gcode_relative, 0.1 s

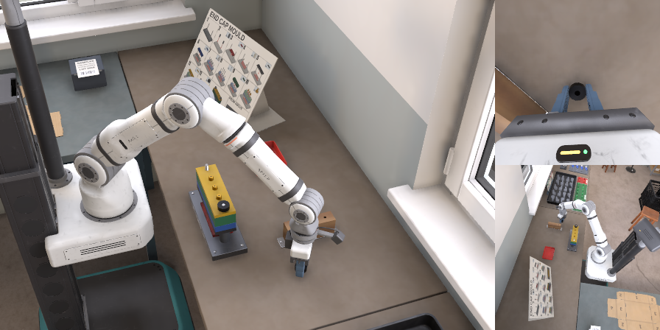R 513 -389 755, 0 1 -100, -51 -86 0, 31. Base. Camera 69 -1370 2015, 22 73 -65, 96 -29 0

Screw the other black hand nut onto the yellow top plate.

G91 G1 X0.0 Y0.0 Z0.0 A0.0 B0.0 C0.0 S0.0
